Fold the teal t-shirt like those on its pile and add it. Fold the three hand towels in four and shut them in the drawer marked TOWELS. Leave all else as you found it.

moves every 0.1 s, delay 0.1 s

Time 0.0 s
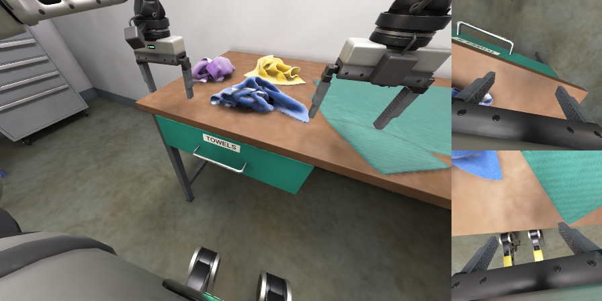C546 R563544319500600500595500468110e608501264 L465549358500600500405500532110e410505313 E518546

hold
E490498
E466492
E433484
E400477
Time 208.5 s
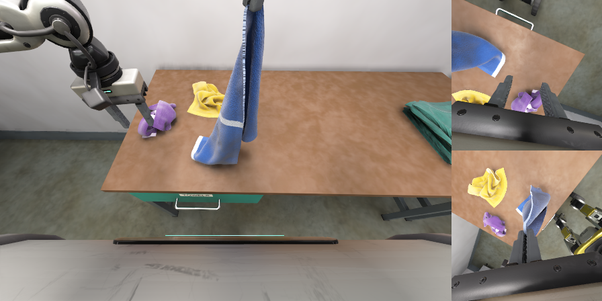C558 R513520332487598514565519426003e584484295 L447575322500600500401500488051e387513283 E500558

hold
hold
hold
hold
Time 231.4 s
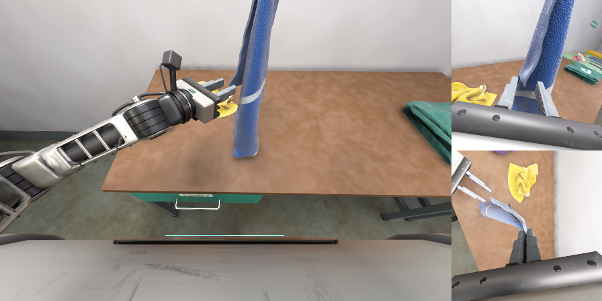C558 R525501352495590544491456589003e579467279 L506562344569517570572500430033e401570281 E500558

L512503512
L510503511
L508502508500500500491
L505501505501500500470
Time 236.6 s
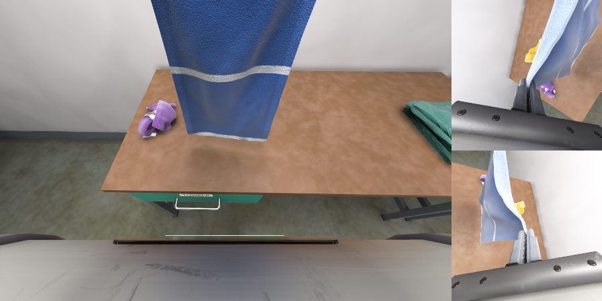C558 R540494340453566559502434575003e616486263 L477497341506576565501565424003e420459257 E500558

R499499499501499501500 L499494499502500503500e502499500
R500500500 L499498500501500501500
L500500500
hold
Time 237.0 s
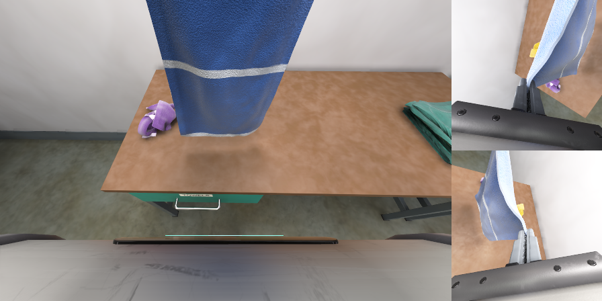C558 R540494339451564559502433574003e617487262 L476493341501574567498567426003e421458257 E500558

hold
hold
hold
hold
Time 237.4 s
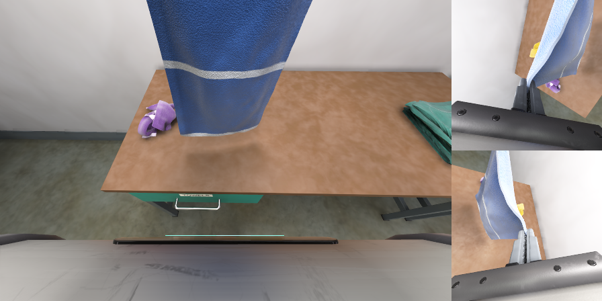C558 R540494339451564559502433574003e617487262 L477494341501574567498567426003e422458257 E500558

hold
hold
hold
hold
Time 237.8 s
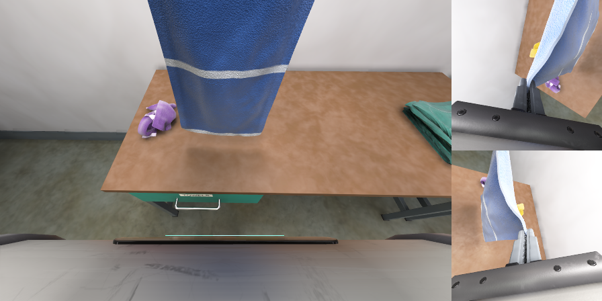C558 R540494339451564559502433574003e617487262 L477494341501574567498567426003e422458257 E500558

hold
hold
hold
hold
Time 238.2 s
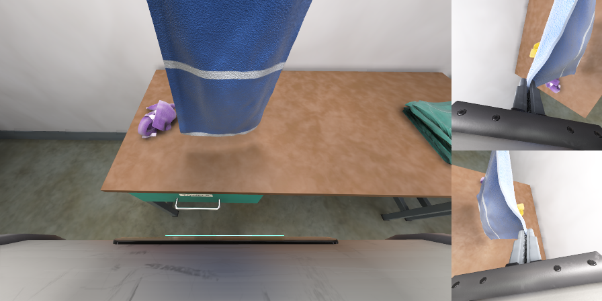C558 R540494339451564559502433574003e617487262 L477494341501574567498567426003e422458257 E500558

hold
hold
hold
hold
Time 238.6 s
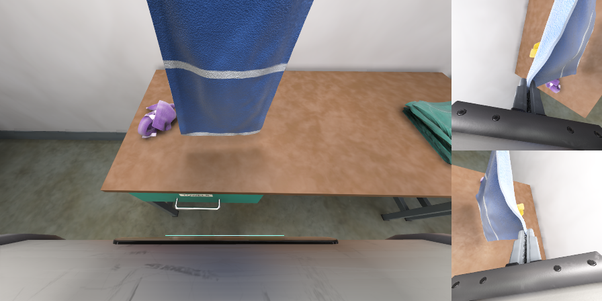C558 R540494339451564559502433574003e617487262 L477494341501574567499567426003e422458257 E500558

hold
hold
hold
hold
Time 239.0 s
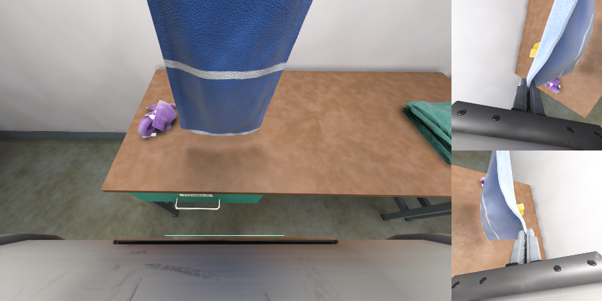C558 R540494339451564559502433574003e617487262 L477494341501574567499567426003e422458257 E500558

hold
hold
hold
hold
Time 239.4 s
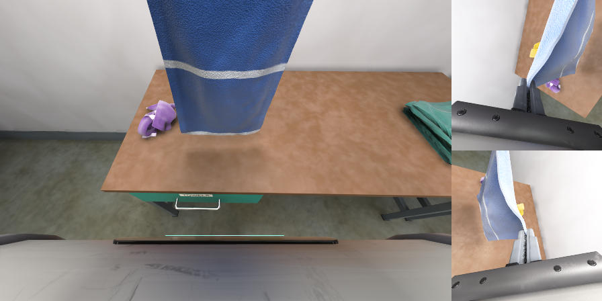C558 R540494339451564559502433574003e617487262 L477494341501574567499567426003e422458257 E500558

hold
hold
hold
hold
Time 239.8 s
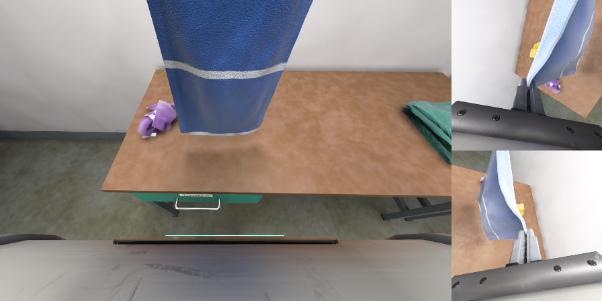C558 R540494339451564559502433574003e617487262 L477494341501574567499567426003e422458257 E500558

hold
hold
hold
hold
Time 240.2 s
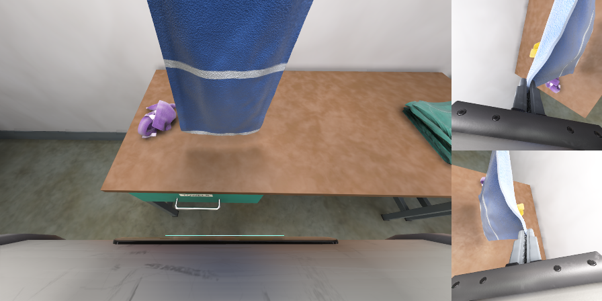C558 R540494339451564559502433574003e617487262 L477494341501574567499567426003e422458257 E500558

hold
B500500499
B500500498
B501500496
